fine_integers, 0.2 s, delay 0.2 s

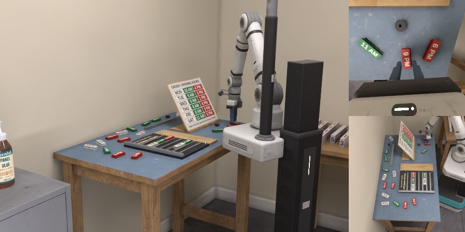R 445 -122 51, 1 0 -100, 45 -89 0, 29. Base. Camera -1412 1518 669, 81 -54 -24, -55 -83 0
44465,-12245,5149,30548,7191,77,2893,0,0,0

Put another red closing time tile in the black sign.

44520,-12076,2395,30541,7186,88,4059,2,0,0
